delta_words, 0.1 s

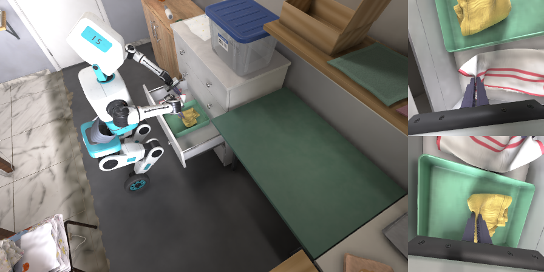R -233 1400 1207, 26 96 14, 84 -29 46, 7. L -268 1367 1443, 33 93 17, -82 38 -42, 4. Base. Camera 1452, -3 81 58, 100 4 0

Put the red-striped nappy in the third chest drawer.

R left 5 down 5 near 3 tipnear 1 tipleft 2 close 2 L right 9 down 11 away 5 cw 1 close 4 B500500500
